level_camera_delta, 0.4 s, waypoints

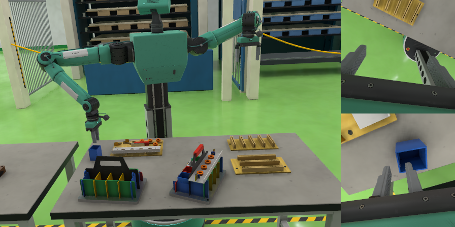R -461 709 1567, 0 100 0, -20 0 -98, 26. L 414 315 1690, 0 100 0, -97 0 -24, 110. Base. Camera 815, -2 34 94, 100 5 0

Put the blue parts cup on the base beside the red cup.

R500539500500500500500 L500500499 B500500500
